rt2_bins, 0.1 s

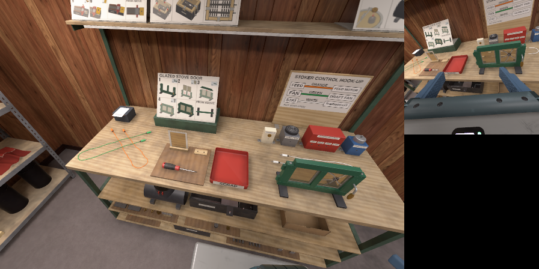R 166 -259 366, 90 31 -32, 26 -94 -21, 110. Base. Head 11 42. Camera 5 166 788, 73 14 -67, 19 -98 0

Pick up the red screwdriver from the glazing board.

0 128 128 128 128 128 128 0 136 128 139 128 128
